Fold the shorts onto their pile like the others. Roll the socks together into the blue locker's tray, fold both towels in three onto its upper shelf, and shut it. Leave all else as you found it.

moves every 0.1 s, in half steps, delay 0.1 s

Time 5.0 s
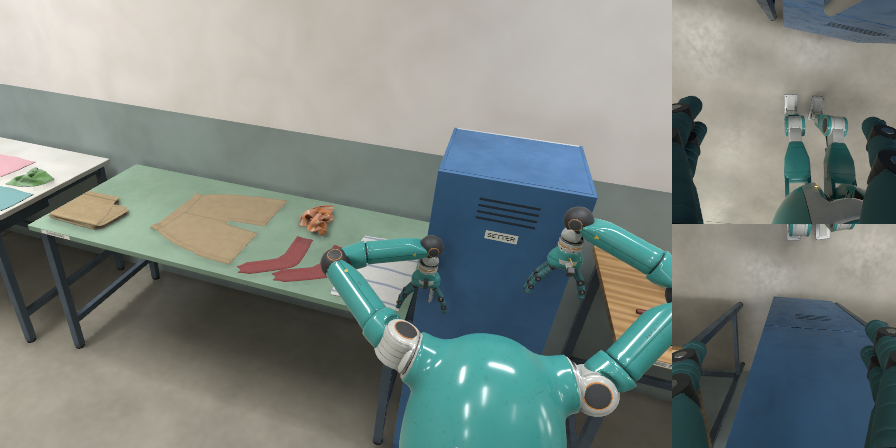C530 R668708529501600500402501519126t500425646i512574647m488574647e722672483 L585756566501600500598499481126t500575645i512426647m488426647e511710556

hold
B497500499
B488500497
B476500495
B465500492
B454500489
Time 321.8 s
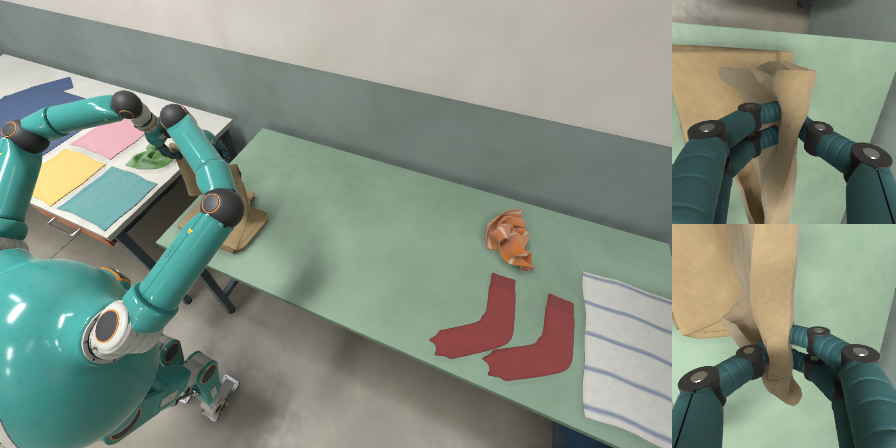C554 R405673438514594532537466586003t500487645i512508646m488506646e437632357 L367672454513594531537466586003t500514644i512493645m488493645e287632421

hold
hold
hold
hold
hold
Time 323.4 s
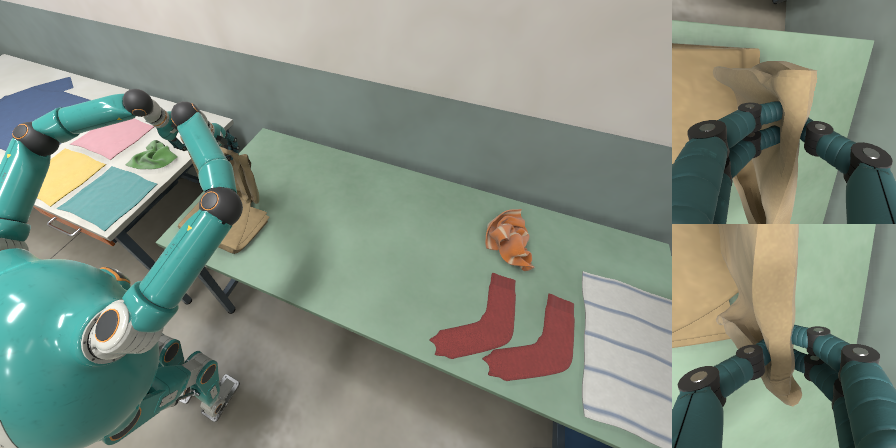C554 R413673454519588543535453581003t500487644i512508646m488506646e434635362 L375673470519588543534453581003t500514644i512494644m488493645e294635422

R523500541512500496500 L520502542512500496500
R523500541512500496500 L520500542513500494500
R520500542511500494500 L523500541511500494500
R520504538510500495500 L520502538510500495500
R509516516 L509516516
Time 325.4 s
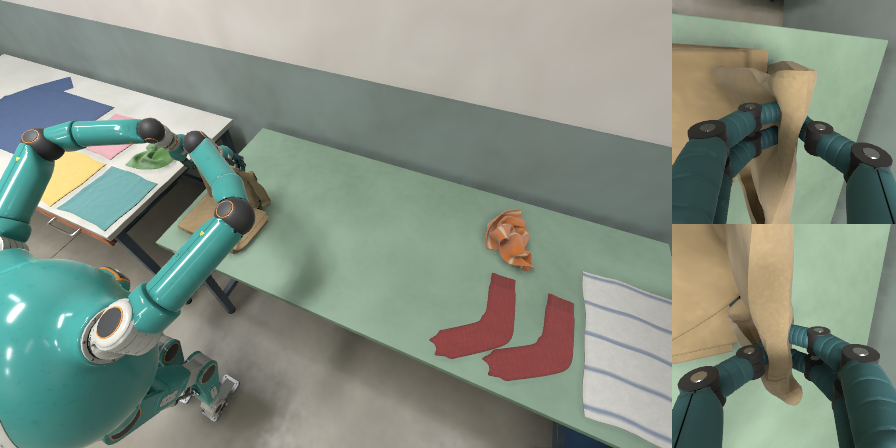C554 R411694448518588543535453581003t500487644i512508646m488506646e441643359 L373693464519588543534453581003t500514644i512494644m488493645e288642425

R488526476495500502500e507498492 L491526475497500503500
R490526477495500502500e507500492 L491526475495500502500
R491524475 L489526474
R489526474495500502500 L489526474495500502500
R489526474 L488526476495500502500
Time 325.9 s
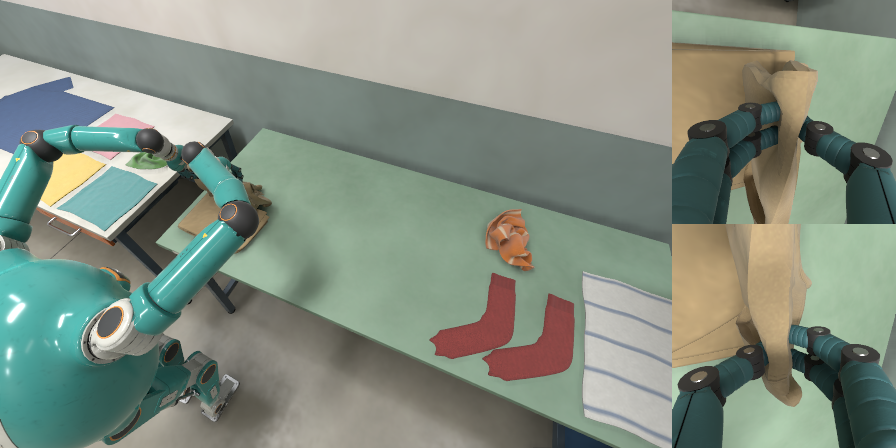C554 R409701441517590540535457583003t500487644i512508646m488506646e443644357 L371700457517590540535457583003t500514644i512494644m488493645e285644426

R488526476495500502500 L488526476495500502500
R490526477495500502500 L489526474
R491528475495500502500 L489526474495500502500
R489526474495498502500 L491526475
R490524477 L490524477495500502500
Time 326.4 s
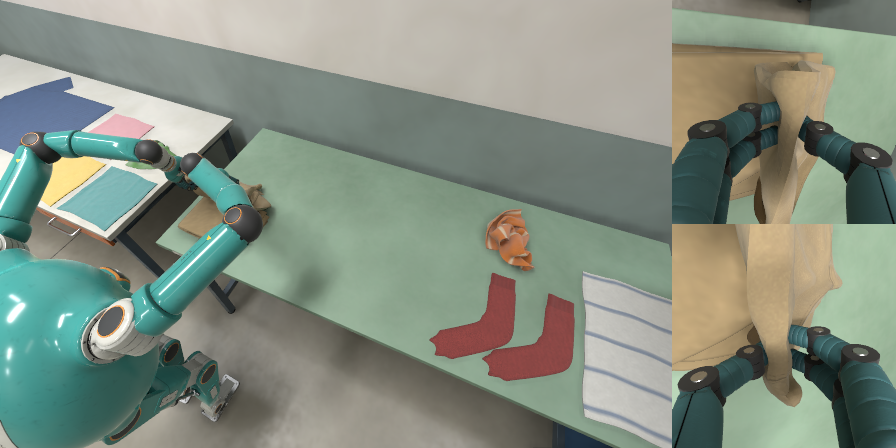C554 R405709433515592535536462585003t500487644i512508646m488506646e445647356 L367708449515592535536461585003t500514644i512494644m488493645e283646427

R495514485497500501500 L492514486
R498504495
L500500500
hold
R500500500
hold
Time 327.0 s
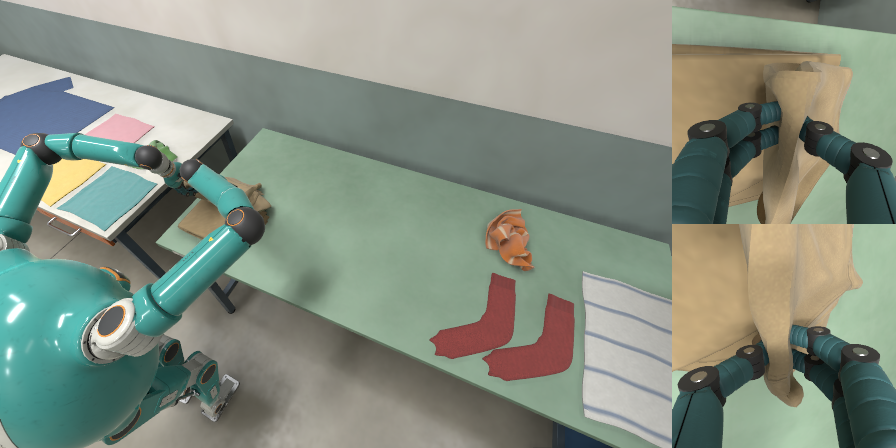C554 R404711431514593534536463585003t500487644i512508646m488506646e446647356 L366710447515593534537463585003t500514644i512494644m488493645e283647427

R499502497 L499500497
R495510491 L495510491
R491518484 L489518483
R488524480 L486524480e491502501
R486524480 L486522480e489500500
R486524480497500501500 L486522480
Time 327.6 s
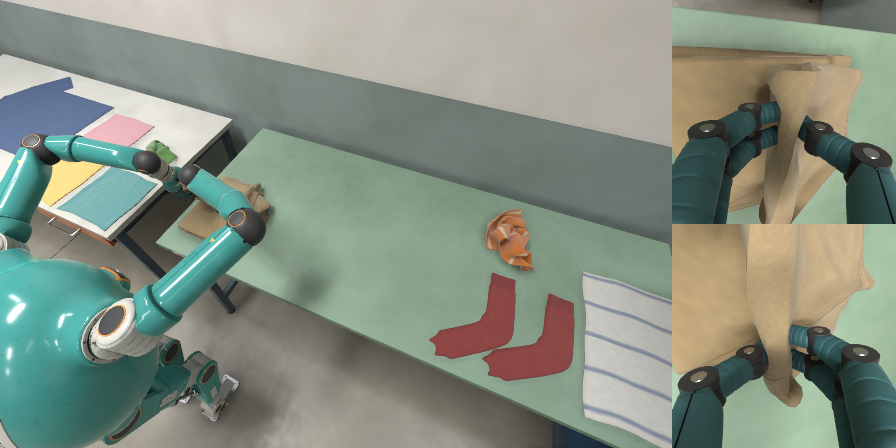C554 R402715428514593534536463585003t500487644i512508646m488506646e447649356 L364715444515593534537463585003t500514644i512494644m488493645e281648427

R486522480 L486522480497498501500
R485526477 L487526478
R486522480 L487522478
R488522480 L487522478
R489522479497500501500 L489520479
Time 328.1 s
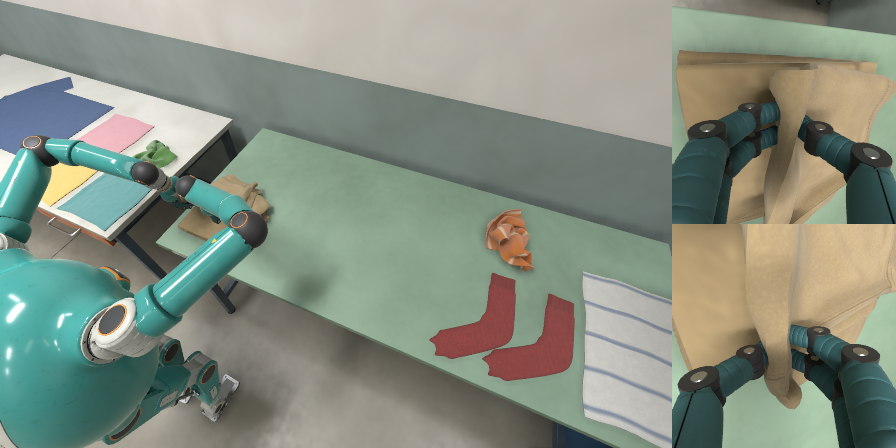C554 R398722421514593533536464586003t500487644i512508646m488506646e447651356 L360722437514593533536464586003t500514644i512494645m488493645e279650428

R489522479 L491520479497500501500
R490522477 L489522479
R491520479 L489522479
R491520479498500499500 L489520479
R490522477 L490520477498500499500
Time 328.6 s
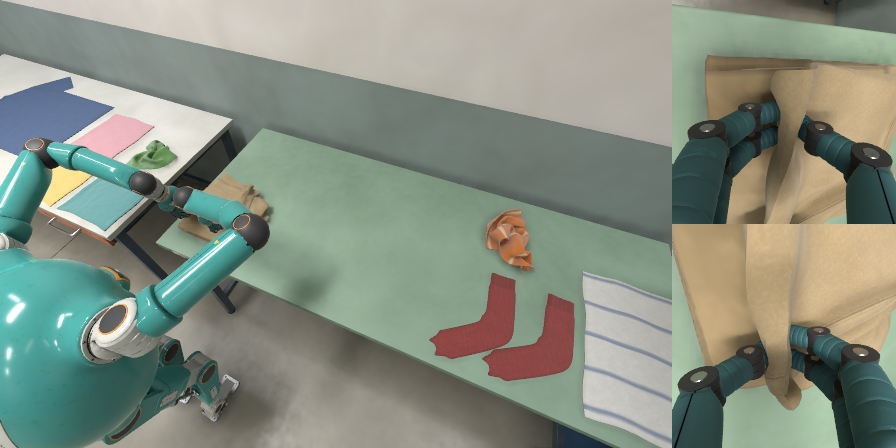C554 R396728415514594532537465586003t500487644i512508646m488506646e448654356 L358727431514594532537465586003t500514644i512493645m488493645e279653428

R491520479 L491518479
R494512487499500502500 L494512487
hold
hold
hold
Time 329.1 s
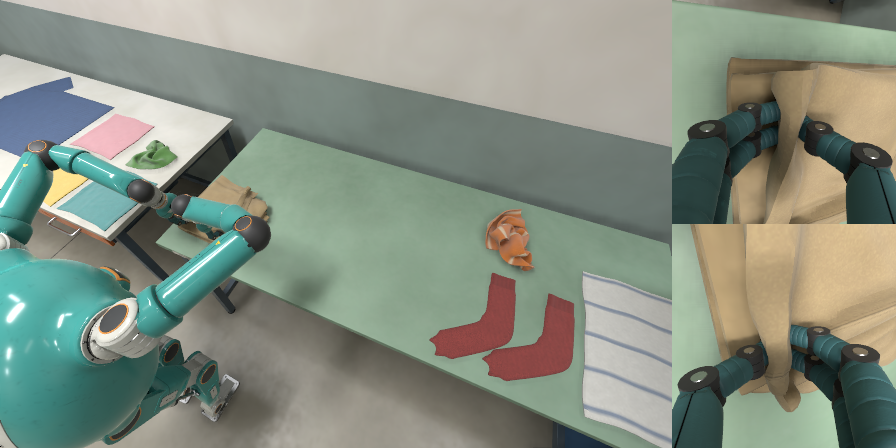C554 R394731412513594532537466586003t500487644i512508646m488506646e448655356 L356730429514594531536466587004t500514644i512493645m488493645e278655428

hold
R497500492 L495500491
R492502486 L493500484e498492499
R494500489e497494501 L494500489
R498500495
hold
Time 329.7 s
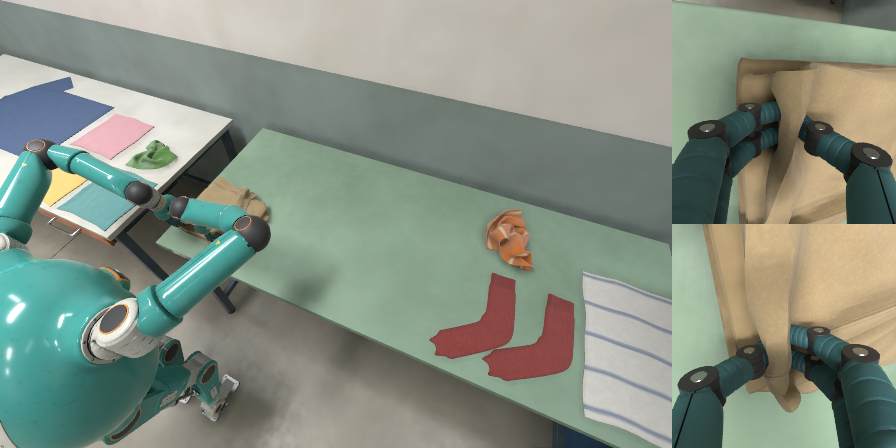C554 R393731410513594532537466586003t500487644i512507646m488506646e448655356 L355730427514594532536466587004t500514644i512493645m488493645e278653428

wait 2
Rt500527485i500480490 Li500519491
Rt500518491i500489494m500488493 Lt500484492i500509495m500510495
Rt500499498i500506499m500507498 Lt500502499i500491500m500492500
Rt500486501i500519501m500520500 Lt500515502i500479502m500479502
Rt500483501i500520501m500521501 Lt500518502i500477502m500478502
Rt500483502i500517501m500518501 Lt500517502m500482501
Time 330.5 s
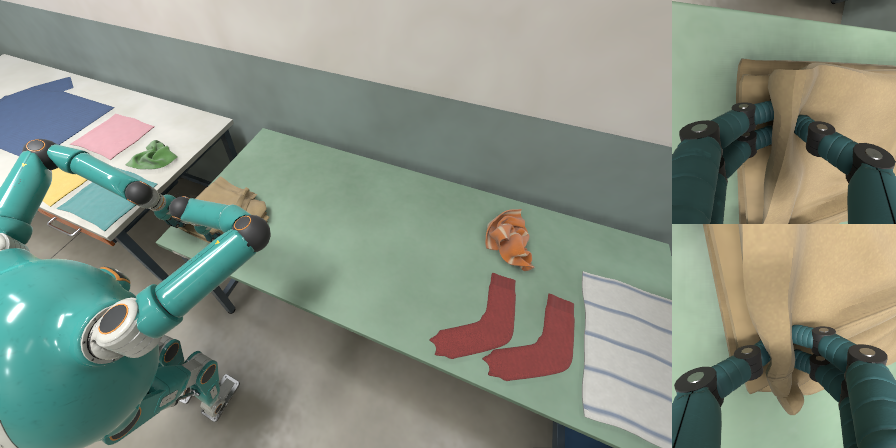C554 R393731410513594531537466587020t500480644i512518646m488517646e448655356 L355730427514594531536466587023t500521645i512481646m488481646e278654428

Rt500493500i500507500m500508500 Lt500507500i500493500m500493500
Rt500499500i500501500m500502500 Lt500501500
Rt500502500
hold
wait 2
R497488497t500495500i500505500m500504500 L500488496t500504500i500496500m500497500
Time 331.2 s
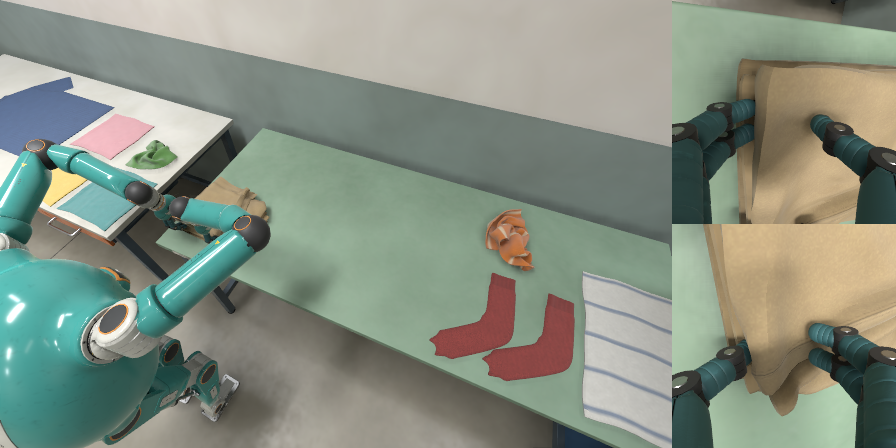C554 R393731410513594531537466587040t500471645i512528646m488528646e448655356 L355730427514594531536466587044t500531646i512470647m488469647e278654428

R497474492t500487500i500513500m500513500 L497476490t500511500i500489500m500490500
R495468490 L495470490m500490500
R495470490 L497468492
R497470490 L497468492
R497470490 L497470490
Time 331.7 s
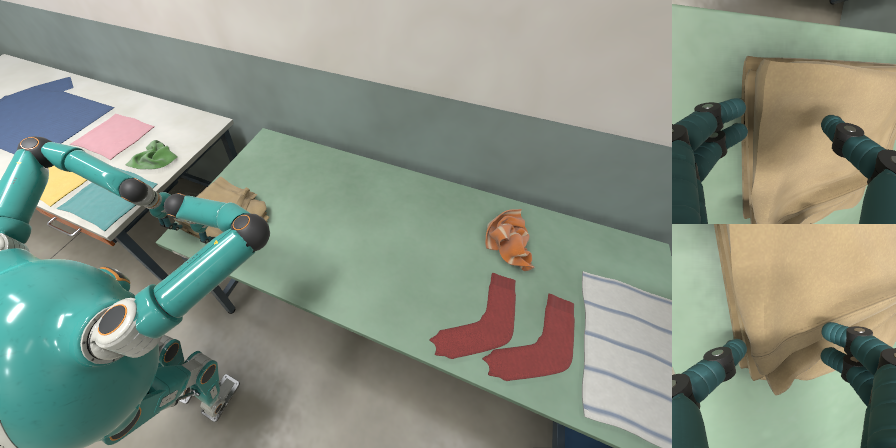C554 R392724408513594532537466586064t500459645i512540647m488540646e448650354 L355723424514594531536466587064t500541646i512460647m488460647e276649427

R497470490 L497470490
R497468492500502500500 L498470493501502503500
R505468498503512503500 L496470500504512506500
R516470502507524509500 L496468511506522507500
R520468504509530510500 L496468516507526509500
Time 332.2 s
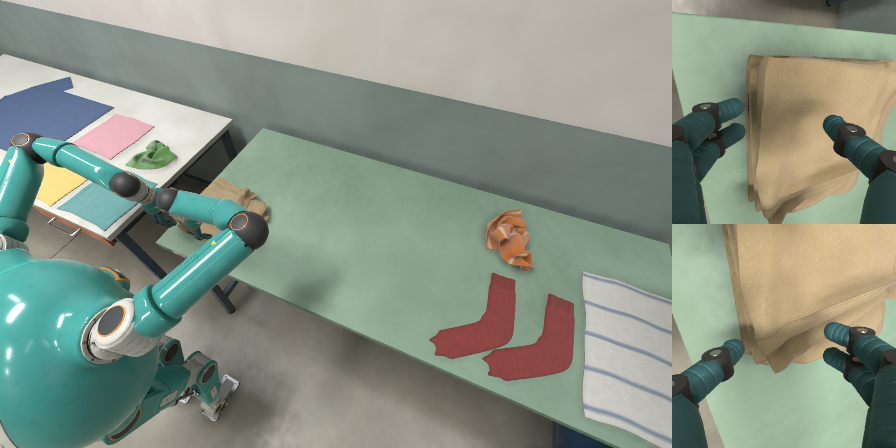C554 R393716407513594532543465583065t500458645i512540646m488541646e450647351 L354715423513594533542465583065t500542646i512459646m488459647e275645426

R517466505509530510500 L498468516509526510500e491478494
R519466505509530510500e506490490 L497468514509526510500e492476493
R519468505510530513500e511486478 L494470515509526510500e490480492
R520470504508528512500 L496470516507526509500e488484493
R519464505509528510500 L498466516508526507500
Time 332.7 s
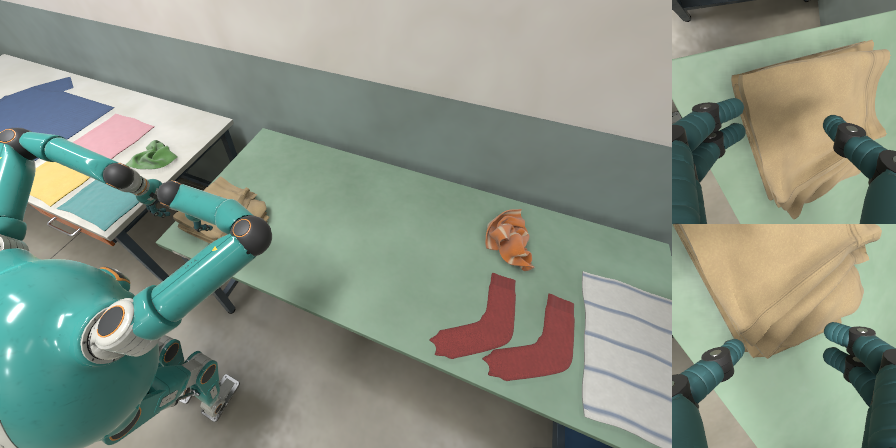C554 R399706408513592537570465562066t500458645i512540646m488541646e453643345 L352705428514592537567464565065t500542646i512459647m488459647e272639424

R517468505509530510500 L497470514509526510500
R517468507510530513500 L496468516509526510500
R519468505508530512500 L497468514509526510500
R519468505509530510500 L496470516509526510500
R520468510509528510500 L498472516509526510500
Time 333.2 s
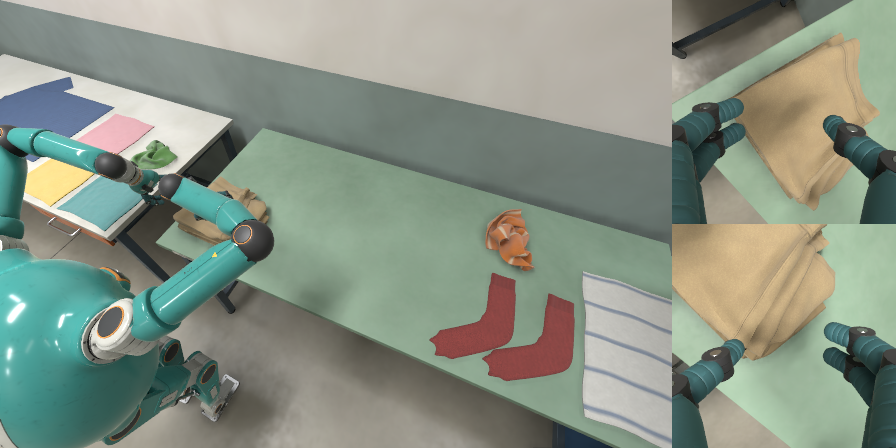C554 R403698410515590540586469540066t500458645i512540646m488541646e455641341 L352698432515590540582466546065t500542646i512459647m488459647e269636422

R518472515508526512500 L502474518508528512500
R517476517510526513500 L503474519509528514500
R517476517510526513500 L505474519509528514500
R517474517508524512500 L505474519510528513500
R517474517508524512500e498488493 L503474519510528513500
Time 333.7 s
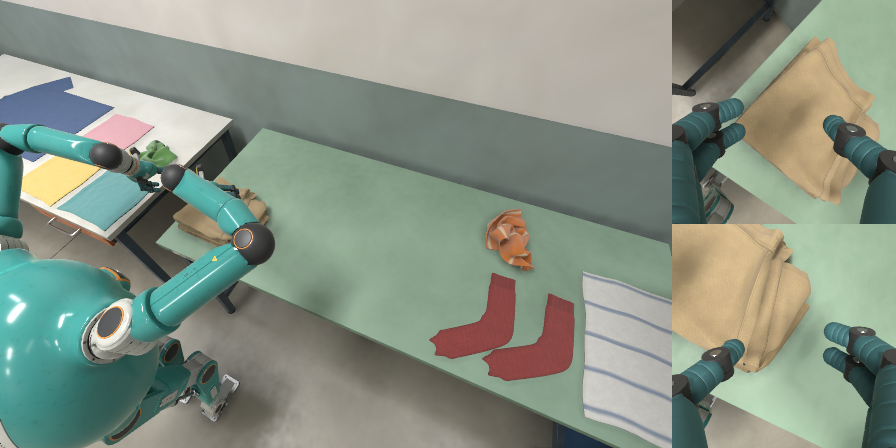C554 R409690415515588545597478512066t500458645i512540646m488541646e455640339 L352690437516588544595475517065t500542646i512459647m488459647e269634421

R517474517511526511500 L503474520510528513500e498486493
R517474517511526511500 L503474519509528514500
R517474517508526512500 L503474519509530514500
R517474517508526512500 L503476519510528513500
R515474517510526513500 L503474520510528513500
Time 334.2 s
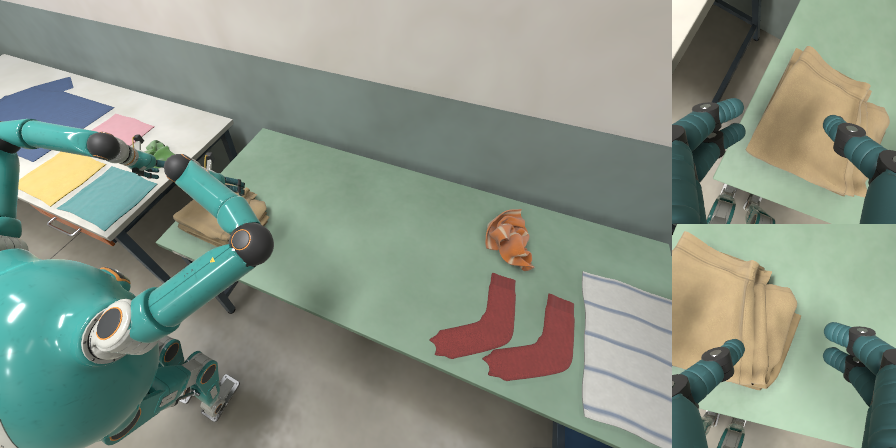C554 R413682420517586548598488486066t500458645i512540646m488541646e455638338 L353683443517586548599487489065t500542646i512459647m488459647e268631420

R517474517510526513500 L503474520510528513500
R517474517508524512500 L503474519510528513500
R515476517509522510500 L504476517510526513500
R509484510506514507500 L502486511505516509500
L500496504501506503500
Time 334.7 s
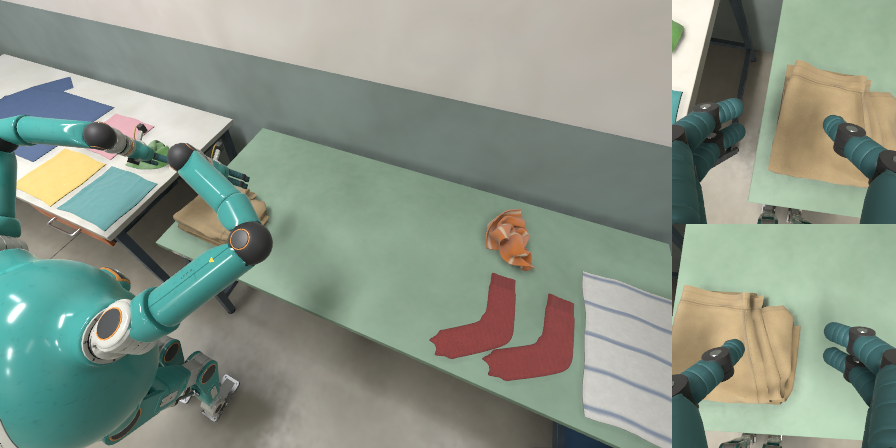C554 R417676424519584551594500466066t500458645i512540646m488541646e455637338 L354676447519584551594500466065t500542646i512459646m488459647e268630419

hold
hold
hold
B500498500
B500497500
B500496500
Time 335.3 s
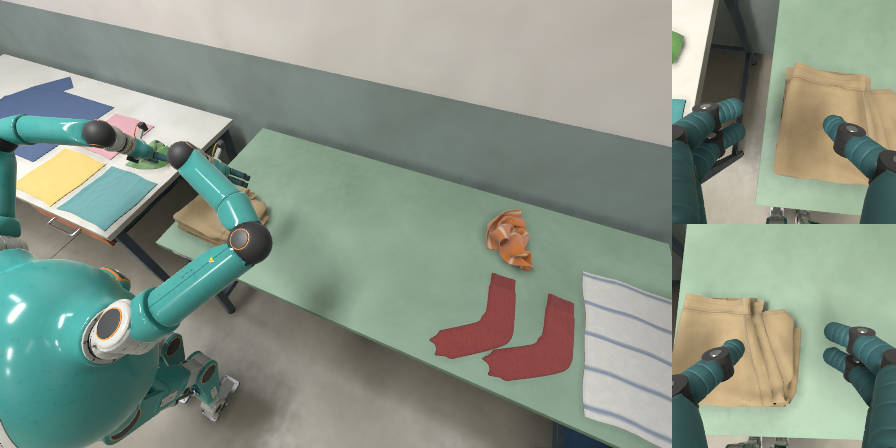C554 R418676424519584551594500466066t500458645i512540646m488541646e455637338 L354676447519584551594500465065t500542646i512459647m488459647e268630419

B500494500
B500493500
B500492500
B500490500
B500488500
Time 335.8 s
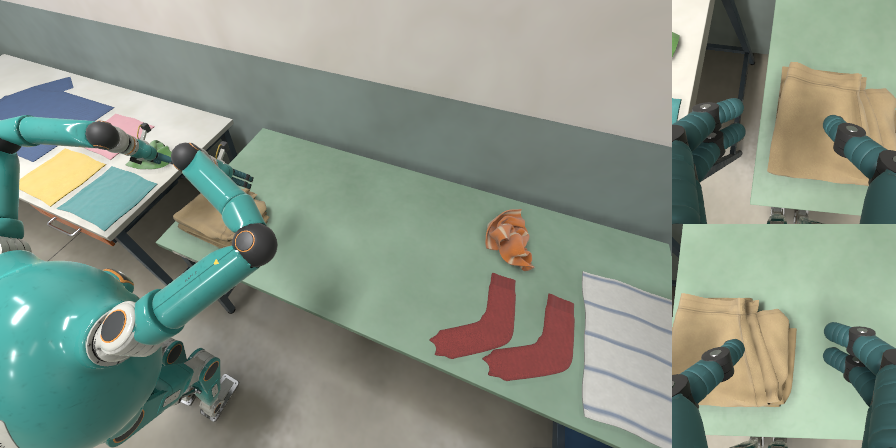C554 R421676422519584551594500466066t500458645i512540646m488541646e459637336 L358676446519584551594500465065t500542646i512459646m488459647e272630417

B500487500
B500486500
B500485500
B500483500
B500482500
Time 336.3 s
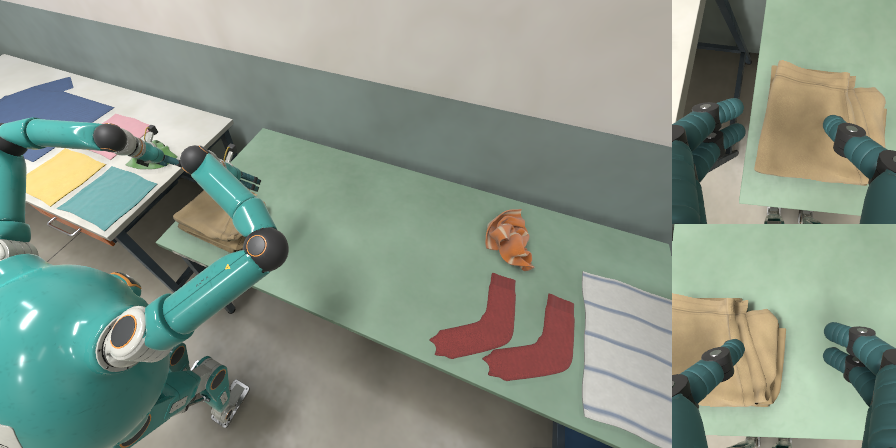C554 R428676419519584551594500466066t500458645i512540646m488541646e466637333 L365676443519584551594500465065t500542646i512459647m488459647e279630414

B500481500
B500479500
B500478500
B500477500
B500476500
